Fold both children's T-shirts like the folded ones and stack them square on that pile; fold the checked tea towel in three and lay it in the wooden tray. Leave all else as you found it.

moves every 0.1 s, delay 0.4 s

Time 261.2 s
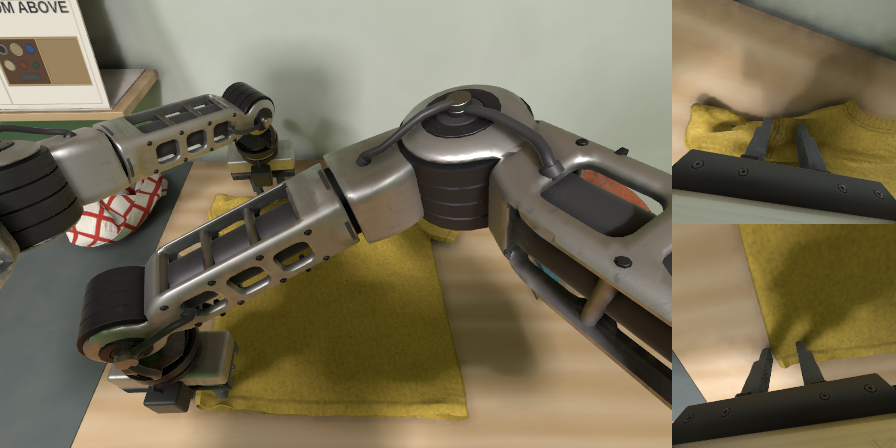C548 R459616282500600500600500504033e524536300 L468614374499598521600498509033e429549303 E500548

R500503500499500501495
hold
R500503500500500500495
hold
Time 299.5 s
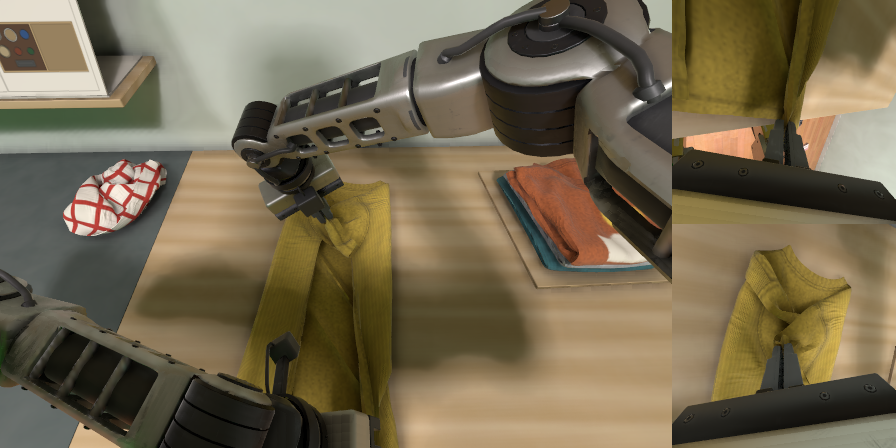C550 R496607346531592523587463533003e538526306 L511611260555584501584445497004e413573283 E500550

hold
hold
hold
R504494501500502503500 L497500500
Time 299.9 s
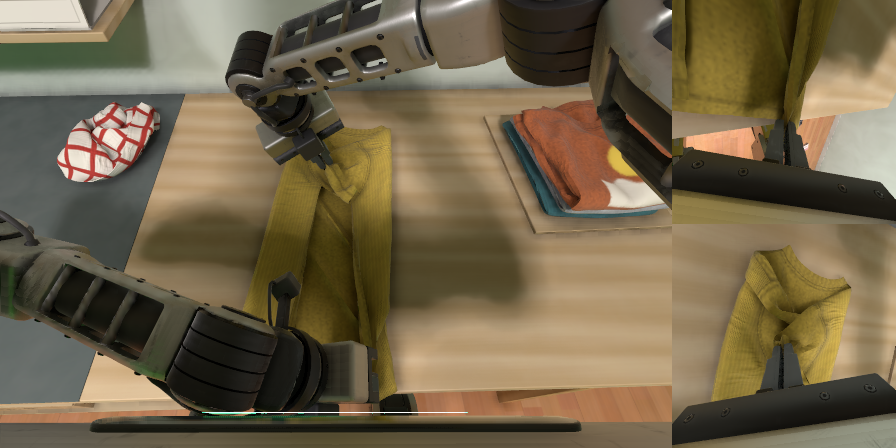C558 R496605349531592523587463533003e538523308 L511608262555584501584445497004e413571285 E500558

R508489501500504505500 L495500500
R511486502500505506500 L494500500
R510487502500505506500 L493500500499501501500
R510486502500505506500 L493500500
R509487501500505506500 L494500501
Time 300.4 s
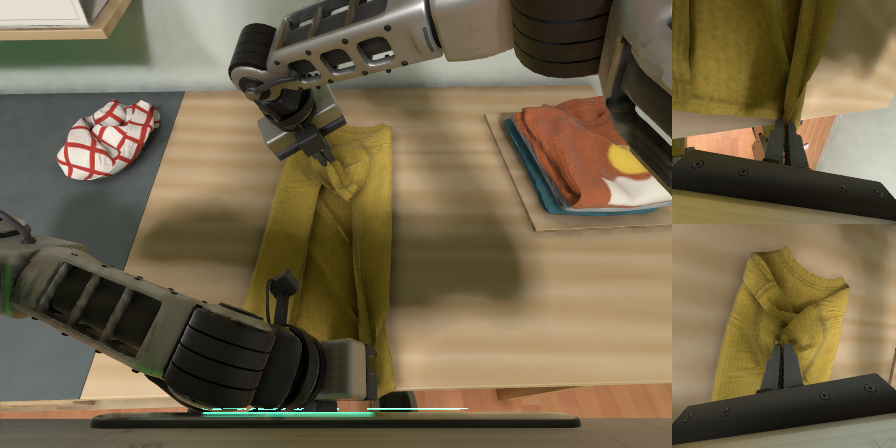C558 R497603349529593523588465531003e540522309 L510608262555584501584445497004e413571285 E500558

R506492501
R502497501500501501500 L499500500
hold
hold
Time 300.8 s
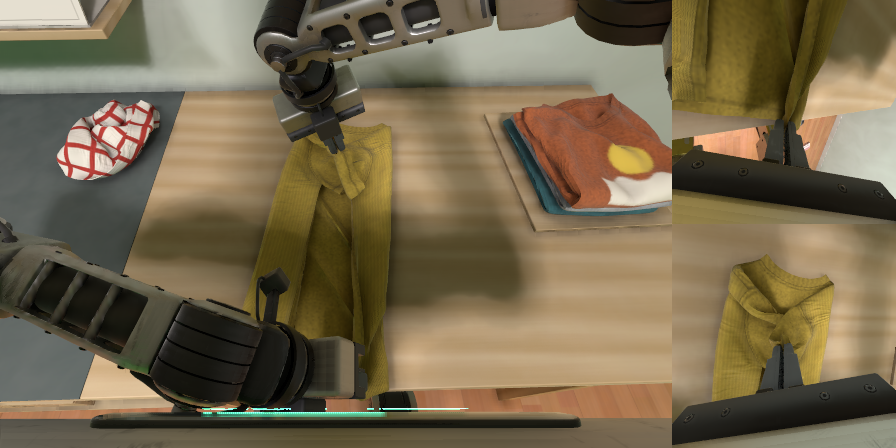C558 R502597350522595521593473524003e549517310 L507608263554584500584446497004e409569284 E500558

hold
hold
L500500500500500500516
hold
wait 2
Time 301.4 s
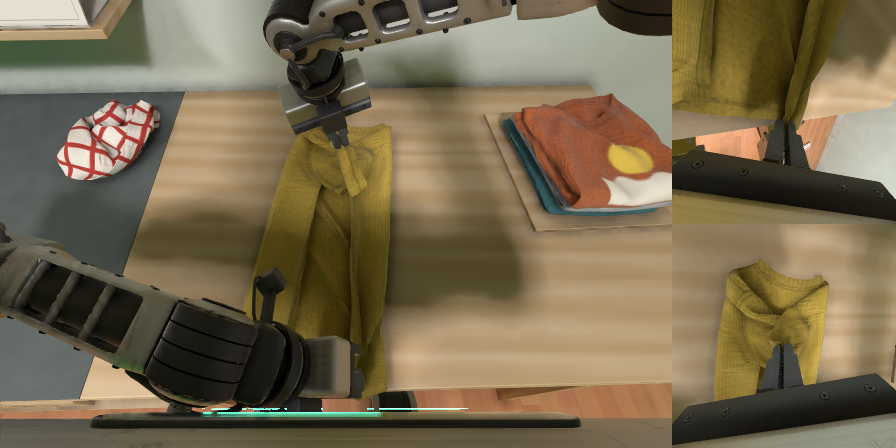C558 R502596350521596521594475522003e552516310 L507608263554584500584446497004e408569284 E500558

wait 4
R505496500500502502500 L498499501501500504504
R510491500499505504500 L495497503501501508500
R515489501498507506500 L492492506501501513500e519489521
R517489501498507506500 L488488510501501516500e523483526
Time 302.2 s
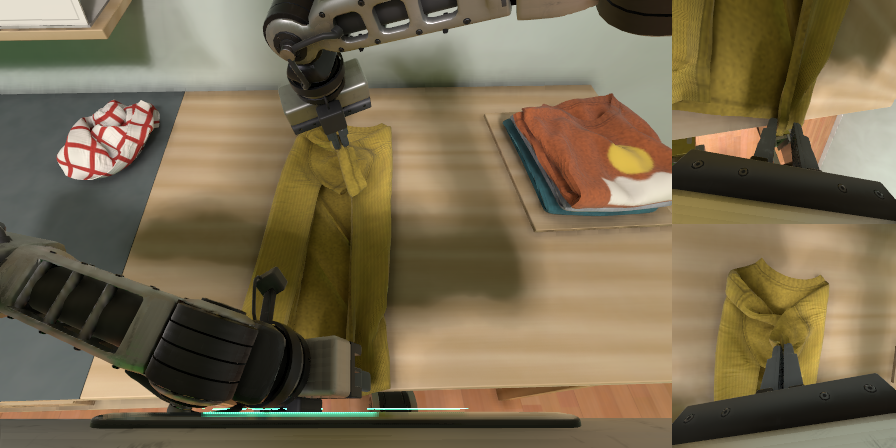C558 R502596350521596520594475522003e552516310 L507608263554584500584446497020e408569284 E500558

R518491501498507506500 L486483516501501517500
R516493500498506506500 L484481521500501517500
R514496500498505506500 L483485523500502515500
R513498501499505506500 L481492523500502513500
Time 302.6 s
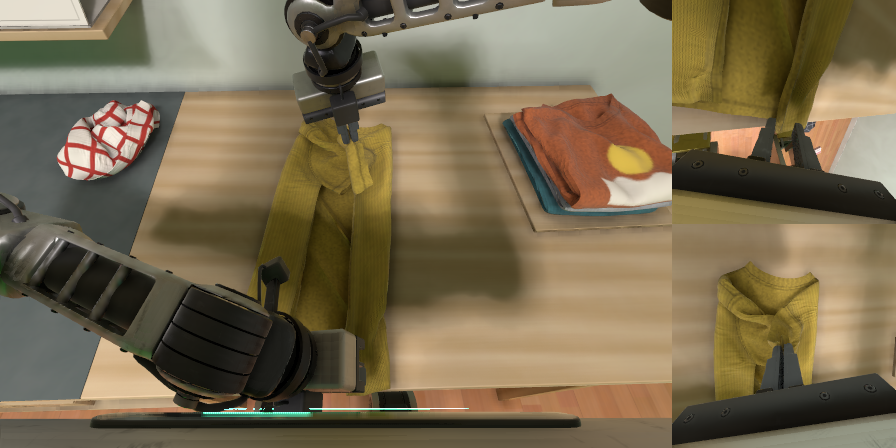C558 R507593350516597518597481515003e557514310 L504606265542591500591458496024e413567289 E500558

R512500500499504505500 L478498523501502510500
R511500500499504505500 L475501524501502508500
R509500499499504505500 L473503523500503507500
R510501499499504504500 L473504521500503507500
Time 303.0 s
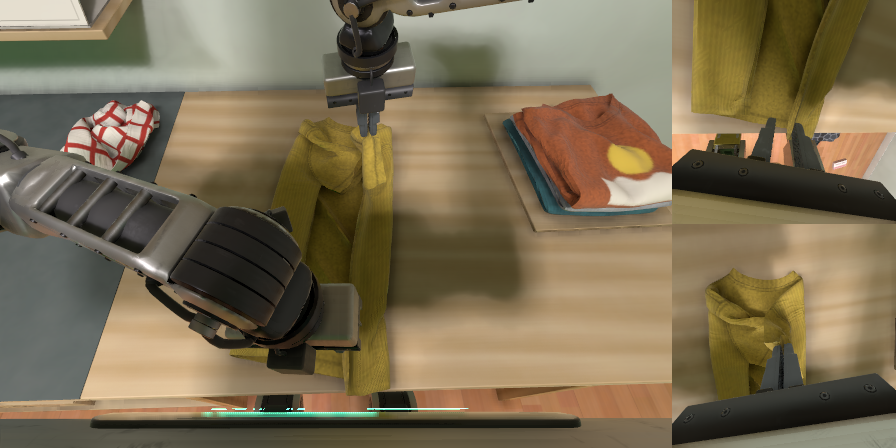C558 R514590350508599514599490508003e567513309 L497599273520598500598480493024e419557298 E500558

R511502499499504503500 L476508519500502506500
R512503500499504502500 L480513517500502505500
R511504500499504501500 L485516513500502504500
R508504499499503501500 L490515509
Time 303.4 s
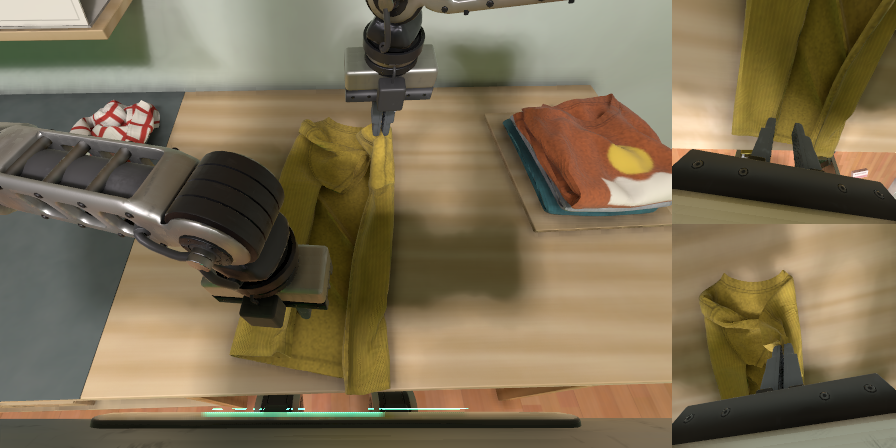C558 R518590350502599512600498501003e575513307 L486600283508600500599492489024e412551298 E500558

R505503499 L495510505
R502501500
hold
hold
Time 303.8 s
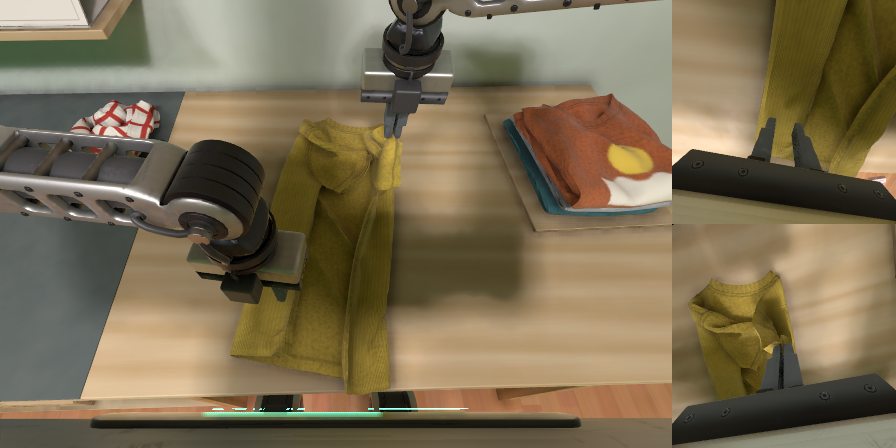C558 R523591350500599511600501496003e580514306 L478605290501600500599499486024e406549295 E500558

hold
hold
L501499499
hold
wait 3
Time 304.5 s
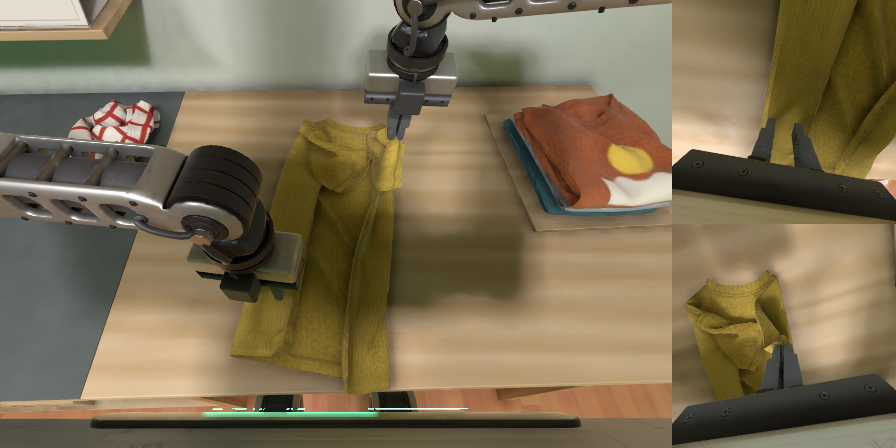C558 R524592350500599511600501495003e581514306 L477607291501600500599499487024e405550294 E500558

L499506500501500501500
L499511501
L500509500
L500503500
hold
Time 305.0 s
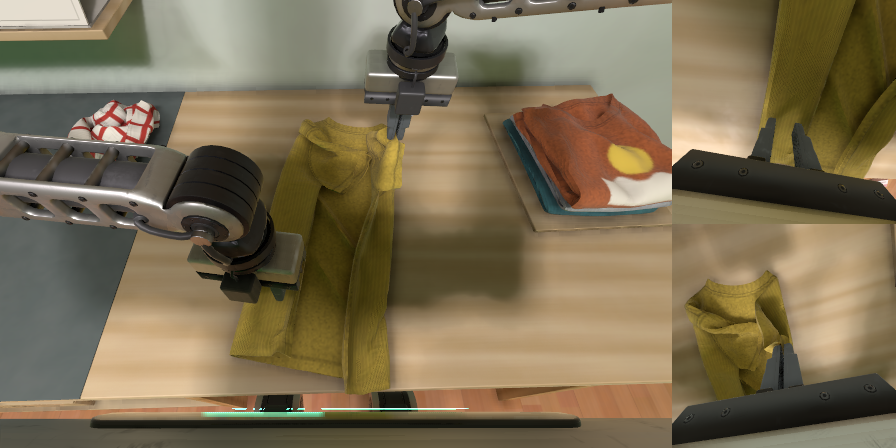C558 R524592350500599511600501495003e581514306 L478607290501600500599499487024e405550294 E500558

hold
hold
hold
L500501500
hold
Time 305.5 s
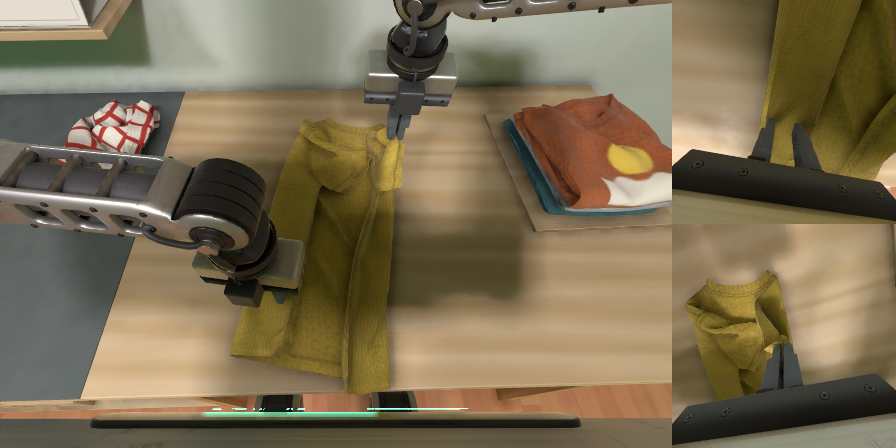C558 R524592350500599511600501495003e581514306 L477610290500600501599500487024e405551293 E500558

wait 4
L501501497
L501501495
L501500493
L502500493
L502501493
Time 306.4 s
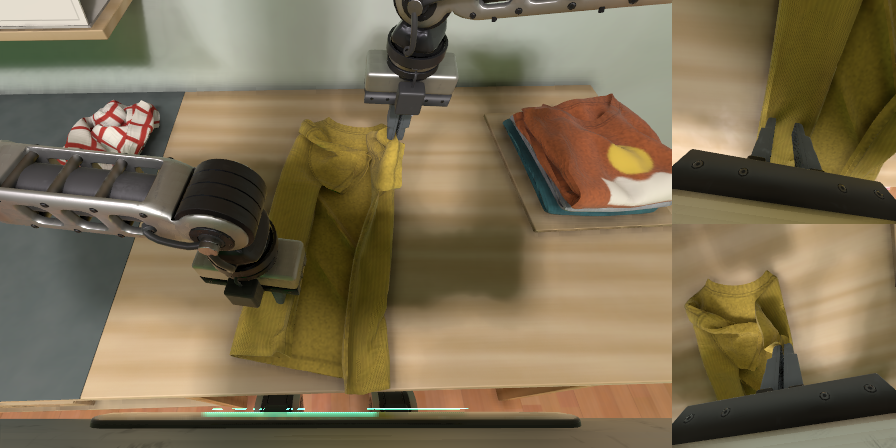C558 R524592350500599511600501495003e581514306 L477610290500600501599500487024e405551293 E500558

L501501493
L501501493
L501501493
L502500493
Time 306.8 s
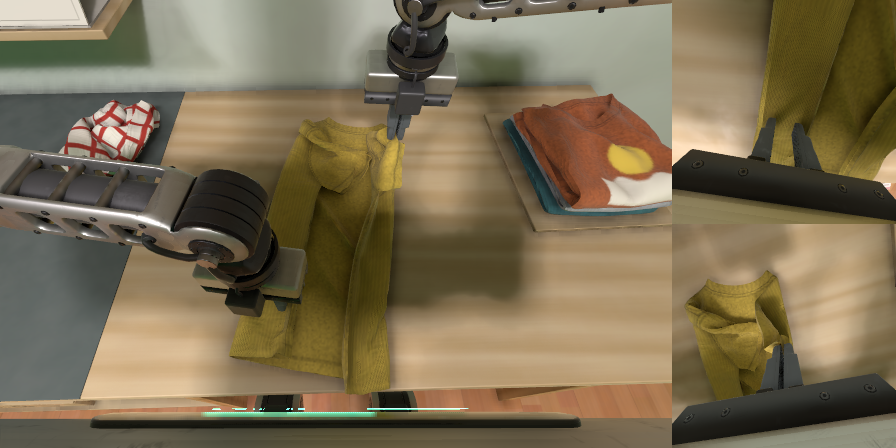C558 R524592350500599511600501495003e581514306 L478610288500600501599500487024e406552293 E500558

L502500493
L502501494
L501501494
L501500496
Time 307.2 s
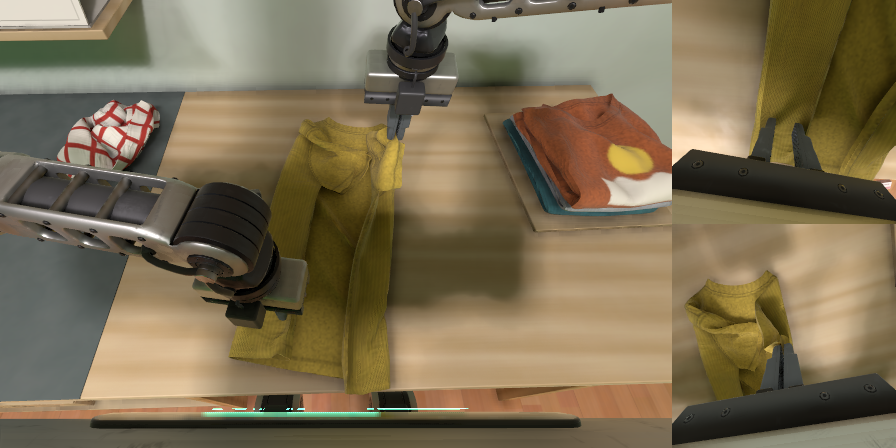C558 R524592350500599511600501495003e581514306 L478611285500600501599500487024e407554293 E500558

hold
hold
hold
R502495500500502500500
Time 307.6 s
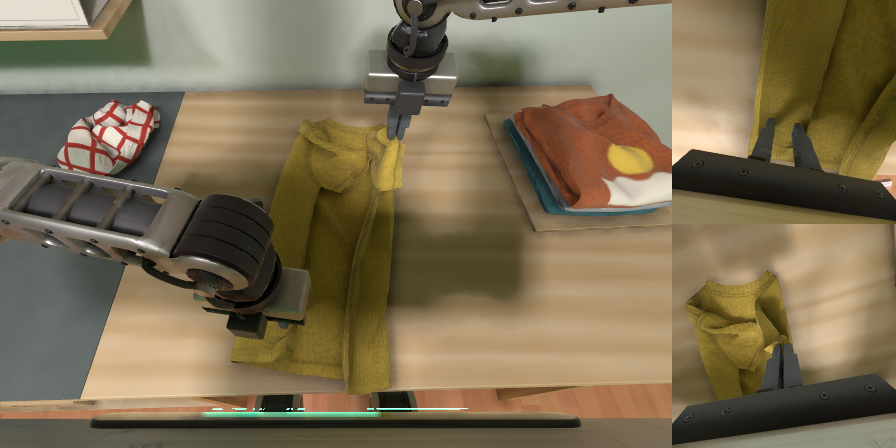C558 R524592350500599511600501495003e581514306 L479611282500600501599500487024e408555293 E500558

R505490500499503500500
R509486499499504500500
R512486499499505500500
R513487499499506500500
R514490498498506500500
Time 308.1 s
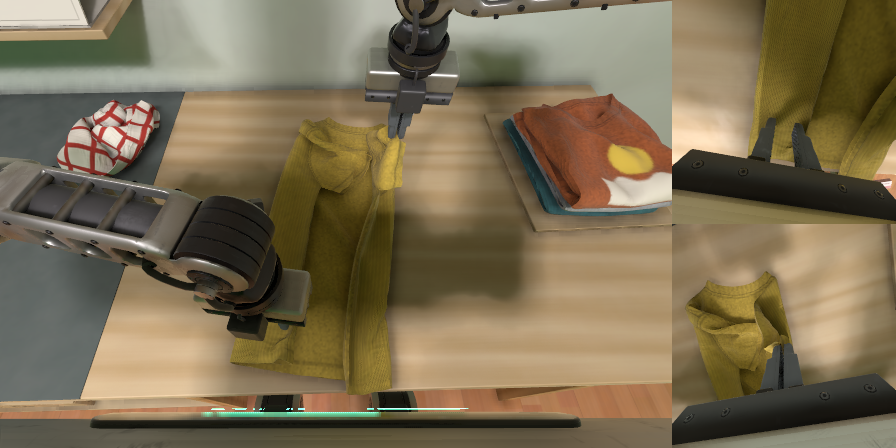C558 R524591350500599511600501494003e581514305 L479611282500600501599500487024e408555293 E500558

R516492498498507501500
R518494497499508501500
R516497497499507500500
R512499498499505500500
